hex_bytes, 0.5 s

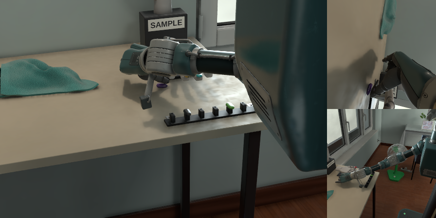R -60 509 1179, 24 60 76, -92 -11 38, 70, tips 15 -12 123, 16 102 125, 7 43 74, -9 40 67, -21 39 60. Base. Camera 534, -1 46 89, 100 2 0

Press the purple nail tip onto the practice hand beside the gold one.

82A80D8347F37EA80945F800800800800800800800800800800800800800800800800800800
